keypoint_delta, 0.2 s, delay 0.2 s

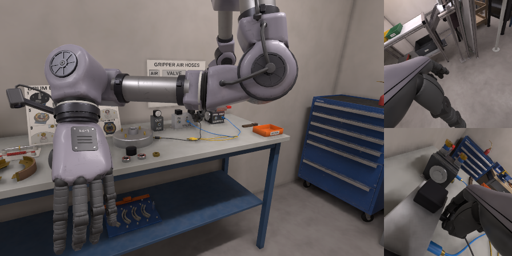R 40 369 1331, 1 100 -1, 90 -1 44, 6, tips 13 38 123, 22 59 126, 5 59 125, -11 40 62, -27 38 57. L -187 232 284, -21 98 2, -53 -13 84, 96, tips 15 12 123, 26 -105 124, 5 -106 125, -16 -106 122, -40 -102 103. Base. Camera 1281, 1 30 95, 100 -3 0

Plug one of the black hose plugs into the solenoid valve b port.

R491497506502500504491500499t509544471i498470484m500475484r500501495l500501497 L498500501500500501500500501 B500500500
